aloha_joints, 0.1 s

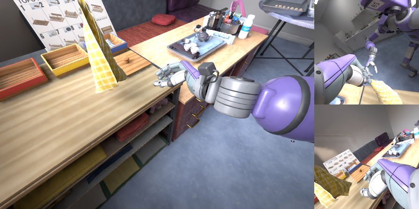R joints 100 53 -81 130 14 -44 136, 528 -6 164, 22 85 -47, 97 -23 4, 25, tips 15 27 124, 21 66 125, 4 67 126, -12 67 121. L joints 137 32 -58 54 121 -112 -60, 545 169 378, -2 -9 -100, 24 97 -9, 0, tips 11 -54 120, 20 -38 121, 2 -51 128, -12 -47 122. Torso joints 298. Base. Head 0 50. Camera 197 0 435, 64 0 -77, 0 -100 0
[2.385, 0.559, -1.017, 0.941, 2.107, -1.963, -1.050, 0.00, 0.011, -0.054, 0.120, 0.020, -0.038, 0.121, 0.002, -0.051, 0.128, -0.012, -0.047, 0.122, 1.752, 0.931, -1.412, 2.263, 0.240, -0.774, 2.371, 0.26, 0.015, 0.027, 0.124, 0.021, 0.066, 0.125, 0.004, 0.067, 0.126, -0.012, 0.067, 0.121, 0.298, 0.000, 0.000, 0.000, 0.002, 0.872]

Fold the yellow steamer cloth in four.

[2.420, 0.530, -1.091, 0.871, 2.161, -2.004, -1.154, 0.00, 0.020, -0.082, 0.101, 0.018, -0.025, 0.112, 0.006, -0.035, 0.118, -0.012, -0.047, 0.122, 1.730, 0.918, -1.391, 2.252, 0.232, -0.770, 2.414, 0.26, 0.015, 0.026, 0.124, 0.021, 0.066, 0.125, 0.004, 0.067, 0.126, -0.012, 0.067, 0.121, 0.298, 0.000, 0.000, 0.000, 0.001, 0.872]
